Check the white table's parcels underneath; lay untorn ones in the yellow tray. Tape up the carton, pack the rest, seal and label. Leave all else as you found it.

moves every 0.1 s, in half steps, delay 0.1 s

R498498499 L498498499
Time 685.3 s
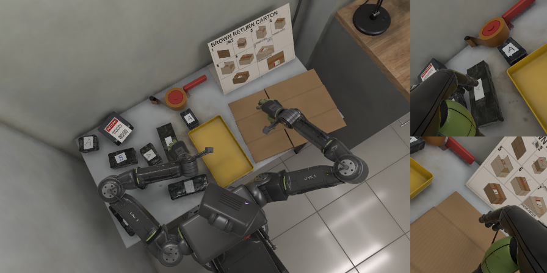C573 R553842372500600499448501585096t515488623i521606624m504606625r487607622l472604602e607764296 L460838331500600501552501415096t515512623i521394624m504394625r487393622l472396602e400786286

R498492499 L498494499
R498480499e500482500 L498480499e502482501
R498464499e499464502 L498464499e502464501
R497450501e503458499 L497452501e502454501
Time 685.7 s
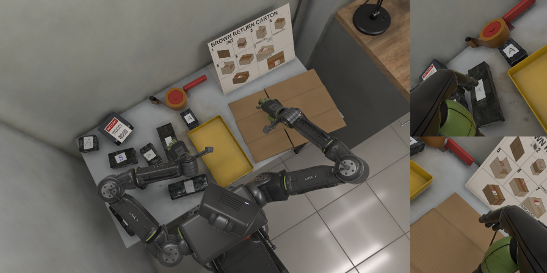C573 R553839372500600499448501585096t515488623i521606624m504606625r487607622l472604602e607763296 L460835331500600501552501415096t515512623i521394624m504394625r487393622l472396602e400785286

R497446501e504462498 L497448501e501454498
R500452500e501462498 L498452499e502456501
R499460497e500460500 L498460499e502460501
R498466499e500460504 L498466499e501464503
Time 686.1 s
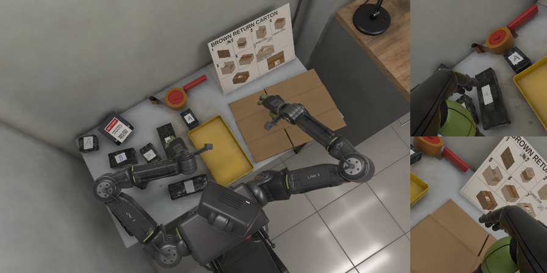C573 R553829372500600499448501585096t515488623i521606624m504606625r487607622l472604602e607754295 L460824331500600501552501415096t515512623i521394624m504394625r487393622l472396602e400775286

R498476499e499464506 L498478499e500472504
hold
hold
hold
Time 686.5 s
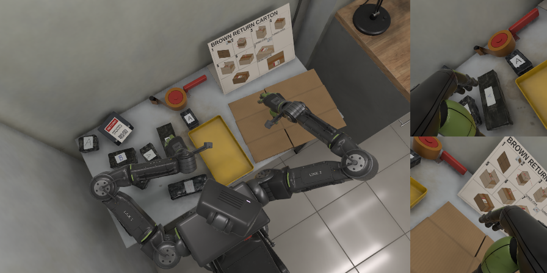C573 R553825372500600499448501585096t515488623i521606624m504606625r487607622l472604602e607747296 L460821331500600501552501415096t515512623i521394624m504394625r487393622l472396602e400769286

R498496499
hold
B499497500
B494488499
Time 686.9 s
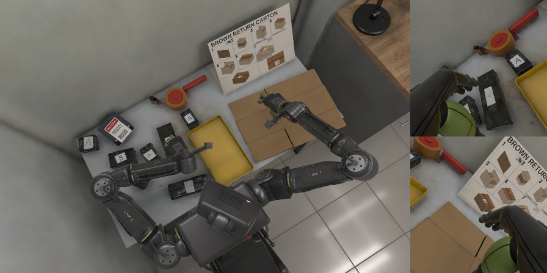C573 R553825372500600499448501585096t515488623i521606624m504606625r487607622l472604602e607747296 L460821331500600501552501415096t515512623i521394624m504394625r487393622l472396602e400769286

B487475497
B480463495
B477456495
B476454495
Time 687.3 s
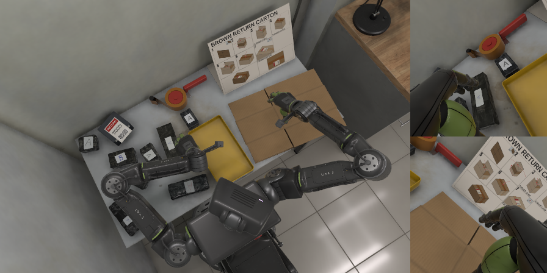C573 R567825373500600499449501586096t515488623i521606624m504606625r487607622l472604602e618747296 L474821332500600501551500414096t515512623i521394624m504394625r487393622l472396602e411769288

B478458495
B483467496
B489480498
hold
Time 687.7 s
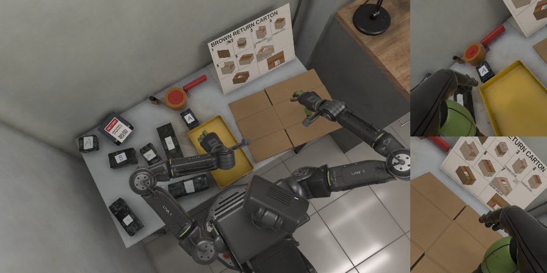C573 R589825373499600499450500587096t515488623i521606624m504606625r487607622l472604602e639747296 L496821334499600501550501414096t515512623i521394624m504394625r487393622l472396602e432769291

hold
hold
hold
hold
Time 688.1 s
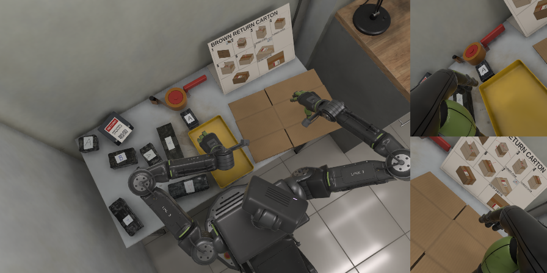C573 R588825373500600499450501587096t515488623i521606624m504606625r487607622l472604602e641746295 L494821334500600501550500414096t515512623i521394624m504394625r487393622l472396602e433769290

hold
hold
hold
hold
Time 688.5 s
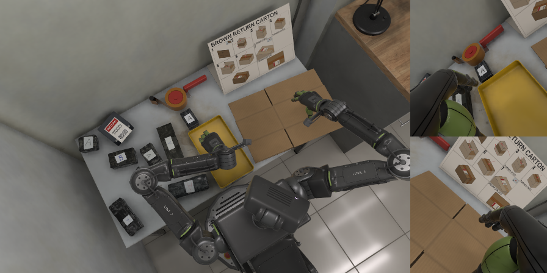C573 R589825373500600499450501587096t515488623i521606624m504606625r487607622l472604602e641747296 L496821334500600501550501414096t515512623i521394624m504394625r487393622l472396602e434769291

hold
L490484494494504506500
L478466487490512513500
L460444477483520520500e492448463
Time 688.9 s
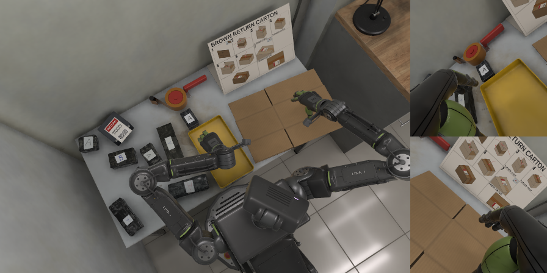C573 R589825373500600499450501587096t515488623i521606624m504606625r487607622l472604602e641747296 L494819333496600498548500412096t515512623i521394624m504394625r487393622l472396602e434768290

L449430468475524527500e494426448
L446420461472528528500e496420435
L445420456470532527500e495434434
L445424451467536525500e493446433
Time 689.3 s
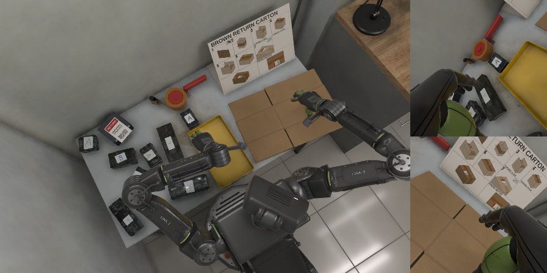C573 R589825373500600499450501587096t515488623i521606624m504606625r487607622l472604602e641747296 L482803325476595483531491405096t515512623i521394624m504394625r487393622l472396602e432754279

L445432447466540522500e492452430
L447440443467542517500e487466432
L451448441470544512500e484480433
L457458442472546509500e479490434
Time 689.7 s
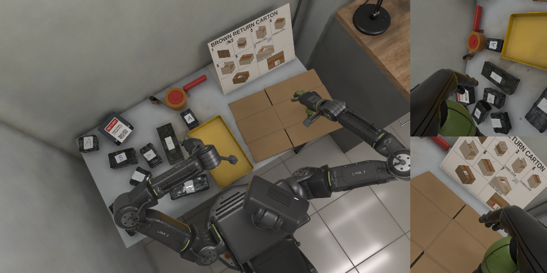C573 R589825373500600499450501587096t515488623i521606624m504606625r487607622l472604602e641747296 L470789313455584471505470405096t515512623i521394624m504394625r487393622l472396602e429744264

L464468444475544506500e476504446
L474478457482536503500e477512463
L481486473488524500500
L489492487494512499500
